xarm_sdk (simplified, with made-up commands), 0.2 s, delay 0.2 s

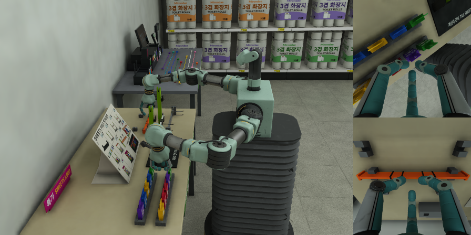R 682 -345 75, 11 0 -99, 45 89 5, 32, tips 0 -24 147, 20 12 147, -21 12 146. L 435 375 156, 0 -38 -93, 7 -92 38, 16, tips 0 16 147, 14 -8 147, -14 -8 147. Base. Camera 128 1670 1052, 16 -89 -44, -99 -16 -3
right.set_servo_cartesian([682.1, -345.2, 75.0, 177.3, 5.4, 153.2])
right.set_gripper_position(189)
right.move_thumb(0.0, -24.1, 146.9)
right.move_index(20.5, 11.7, 146.6)
right.move_middle(-20.7, 11.5, 146.4)
left.set_servo_cartesian([434.7, 375.2, 156.3, 157.9, 1.8, 3.6])
left.set_gripper_position(96)
left.move_thumb(0.0, 16.3, 147.0)
left.move_index(13.5, -8.2, 146.6)
left.move_middle(-14.1, -7.8, 146.7)
base.move(0.0, 0.0, 0.0)

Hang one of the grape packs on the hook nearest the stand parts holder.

right.set_servo_cartesian([682.1, -345.1, 75.0, 177.3, 5.4, 153.2])
right.set_gripper_position(192)
right.move_thumb(0.0, -24.4, 147.0)
right.move_index(20.7, 11.9, 146.7)
right.move_middle(-21.0, 11.6, 146.5)
left.set_servo_cartesian([471.2, 481.6, 145.6, 154.6, 0.9, 3.6])
left.move_index(13.5, -8.0, 146.6)
left.move_middle(-14.0, -7.6, 146.8)
base.move(0.0, -0.1, 0.0)
